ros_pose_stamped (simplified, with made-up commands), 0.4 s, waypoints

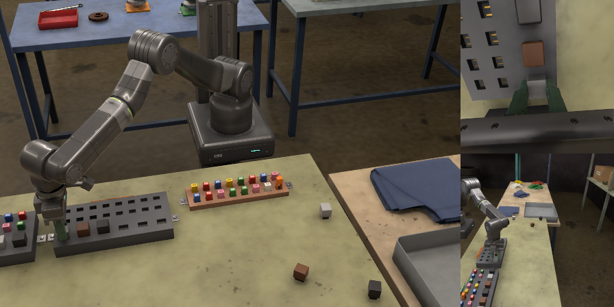R 508 -540 61, 0 0 -100, 100 -1 0, 25. Base. Camera 1478 -339 971, -78 18 -60, 23 97 0
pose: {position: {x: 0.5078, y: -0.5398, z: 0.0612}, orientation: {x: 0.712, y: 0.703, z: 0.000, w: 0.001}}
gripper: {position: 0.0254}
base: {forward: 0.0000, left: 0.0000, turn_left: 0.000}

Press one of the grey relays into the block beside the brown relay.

pose: {position: {x: 0.5080, y: -0.5401, z: 0.0597}, orientation: {x: 0.712, y: 0.703, z: 0.004, w: -0.002}}
gripper: {position: 0.0364}
base: {forward: 0.0000, left: -0.0001, turn_left: 0.000}
